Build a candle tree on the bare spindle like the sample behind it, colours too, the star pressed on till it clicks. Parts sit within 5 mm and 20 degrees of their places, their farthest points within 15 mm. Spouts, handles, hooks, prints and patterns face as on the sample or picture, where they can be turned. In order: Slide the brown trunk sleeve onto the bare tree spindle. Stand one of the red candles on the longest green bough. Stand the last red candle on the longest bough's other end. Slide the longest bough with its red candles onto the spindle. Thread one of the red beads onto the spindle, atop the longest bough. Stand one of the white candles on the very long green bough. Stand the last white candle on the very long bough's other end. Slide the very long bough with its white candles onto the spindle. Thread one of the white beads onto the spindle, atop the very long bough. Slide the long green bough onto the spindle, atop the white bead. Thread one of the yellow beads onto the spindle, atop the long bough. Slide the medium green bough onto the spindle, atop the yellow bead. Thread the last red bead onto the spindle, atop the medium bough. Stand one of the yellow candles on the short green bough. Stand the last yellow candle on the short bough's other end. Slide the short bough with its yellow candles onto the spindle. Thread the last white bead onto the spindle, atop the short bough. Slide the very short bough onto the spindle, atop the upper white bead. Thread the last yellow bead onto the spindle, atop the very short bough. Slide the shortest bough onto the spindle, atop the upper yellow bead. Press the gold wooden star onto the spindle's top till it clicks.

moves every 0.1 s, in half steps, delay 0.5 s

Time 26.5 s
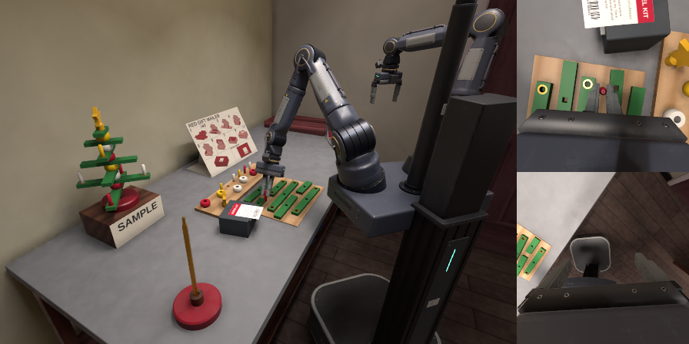C527 R642578568500600500596500528110e692503509 L505653488482591462410500543010e546527515

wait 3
L514502488
L527506477
L533508473
L529508475
L519512483
L510514492
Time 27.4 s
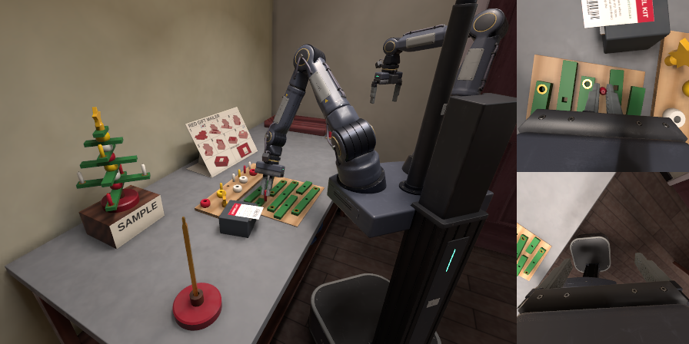C527 R642578568500600500596500528110e692503509 L505653489482591462410500543010e546528516

L502516496
L500518498
L500518498
L502520498
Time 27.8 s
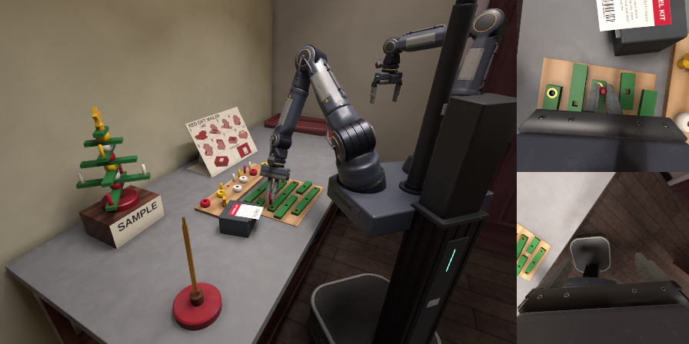C527 R642578568500600500596500528110e692503509 L511655484482591462410500543010e547529518

hold
hold
hold
hold
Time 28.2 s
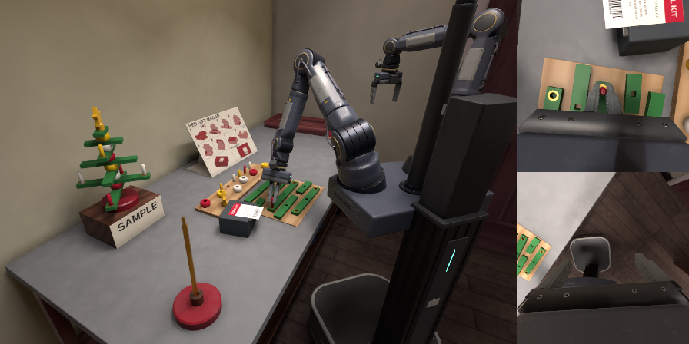C527 R642578568500600500596500528110e692503509 L512659483482590461410500543010e546533520

L500506500
L500502500502500498514
hold
hold
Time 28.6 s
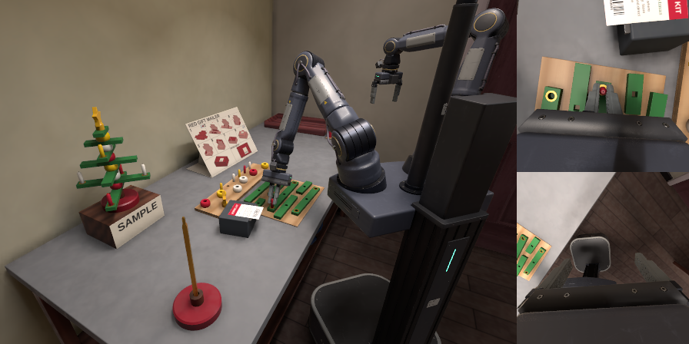C527 R642578568500600500596500528110e692503509 L512660483481590461410500543010e546534521

hold
L502498498
hold
L502496500
L504484506
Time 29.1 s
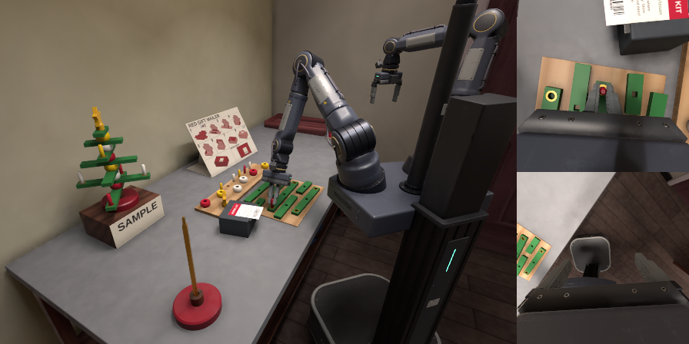C527 R642578568500600500596500528110e692503509 L512660483482591462410500543023e545533520

L507468516
L503458530500504502500e542466487
L496458546500510502500e544468489
L480468569500520500500e532480493
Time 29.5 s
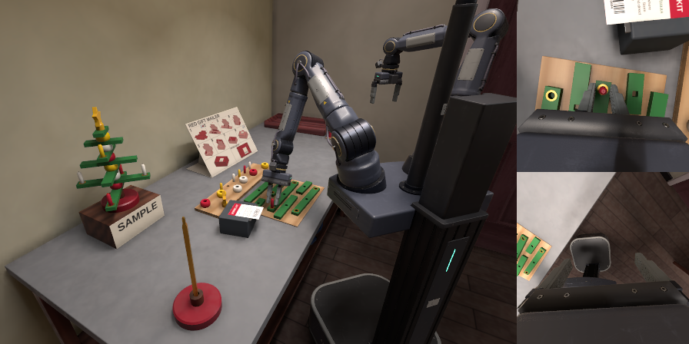C527 R642578568500600500596500528110e692503509 L512660483482591462410500543024e545533520

L465480585500528500500
L455488596500532500500
L453490598500532500500
L451490600500534500500
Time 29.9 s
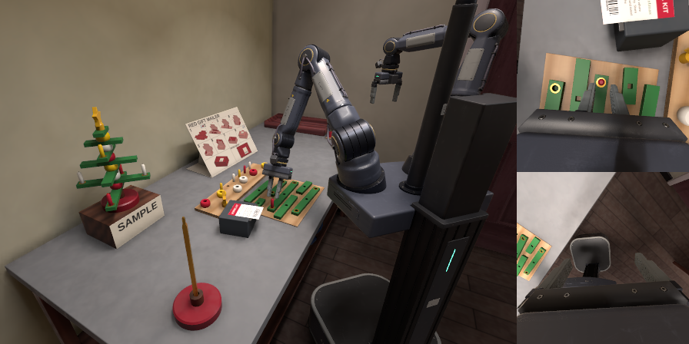C527 R642578568500600500596500528110e692503509 L512652490480591463411500546024e552526517

L453490600500534500500
L453490600500534500500
L453490600502534500500e486520512
L453490600502534500500
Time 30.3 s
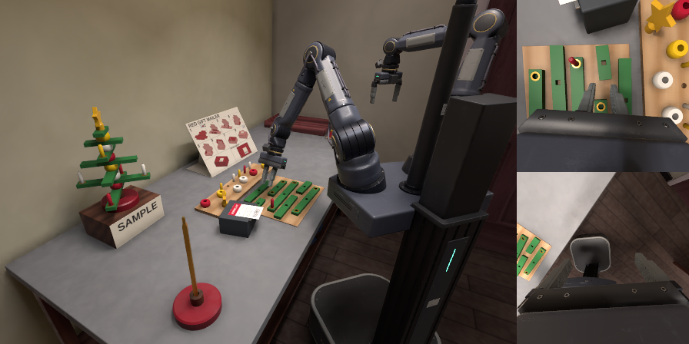C527 R642578568500600500596500528110e692503509 L504649509473591467423500564024e554526517

L453488598502534500500
L453488600500534500500
L455490600500532502500
L459500593502530502500
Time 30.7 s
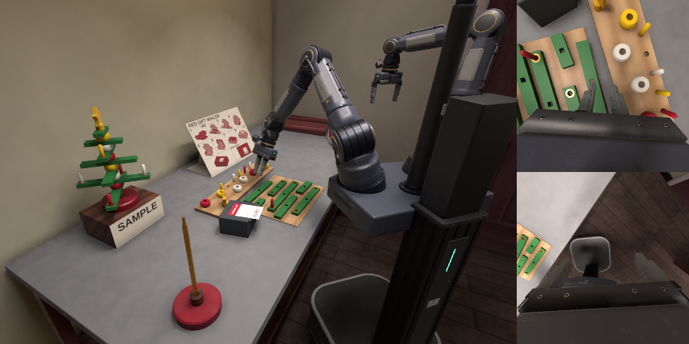C527 R642578568500600500596500528110e692503509 L494647530466591475441501581024e551529519

L463508583502528500500
L474522553502520500500
L489528520
L500520504
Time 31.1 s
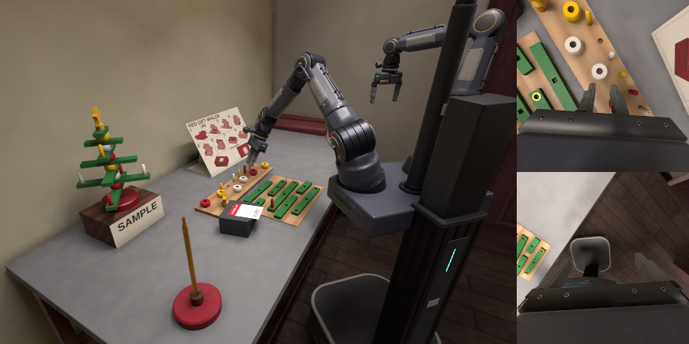C527 R642578568500600500596500528110e692503509 L485645551461591483462501592024e546535522

L502506500
hold
L500498496500500500500
L500500496
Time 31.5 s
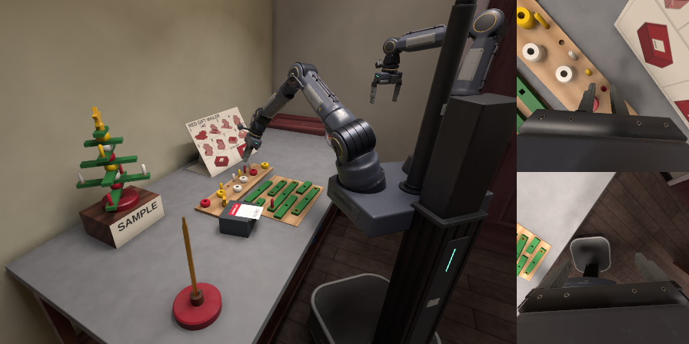C527 R642578568500600500596500528110e692503509 L479649563459591489475500597024e541543525

L500514498
L500528498
L502534498
L502534500
L500530500
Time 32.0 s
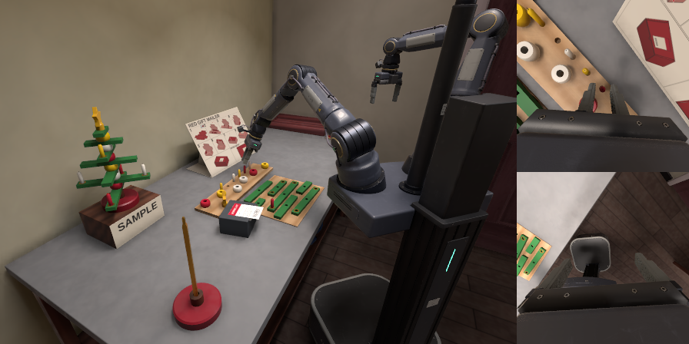C527 R642578568500600500596500528110e692503509 L479650564459591489475500597024e541544525

L500526498
L502516498
L502506498
hold
